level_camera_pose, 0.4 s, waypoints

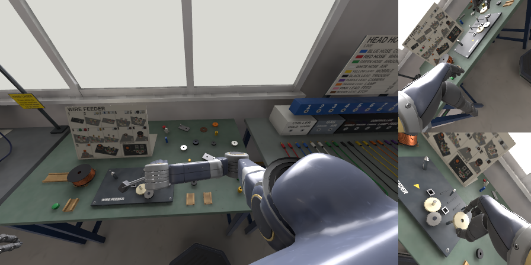R -178 560 290, 1 100 0, -40 0 92, 27, tips 15 18 124, 16 74 125, 6 45 63, -10 42 56, -22 42 51. L -566 514 4, 0 100 0, -34 0 -94, 96, tips 15 12 123, 21 -106 124, 4 -106 125, -13 -107 122, -28 -104 102. Base. Head -32 43. Camera 647, 0 69 73, 100 0 0
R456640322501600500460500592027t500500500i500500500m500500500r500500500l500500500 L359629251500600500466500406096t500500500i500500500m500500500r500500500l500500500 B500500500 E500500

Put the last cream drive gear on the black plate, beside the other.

R452645319500600499458501591012t503522495i502478495m500501500l501499501
